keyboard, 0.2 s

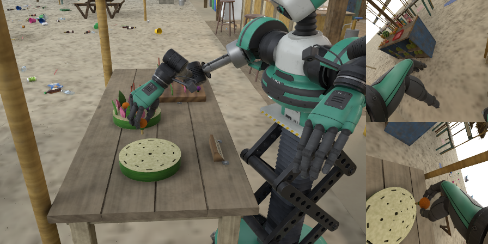R -133 454 901, -26 94 23, -66 0 -75, 29, tips 15 24 125, 24 69 126, 6 68 126, -10 41 62, -21 39 56. L 257 331 508, 1 100 0, 73 0 68, 96, tips 15 12 123, 21 -106 124, 4 -106 125, -13 -107 122, -28 -104 102. Base. Camera 612, 0 45 89, 100 0 0

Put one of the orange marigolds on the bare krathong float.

R> f36 s9 x15
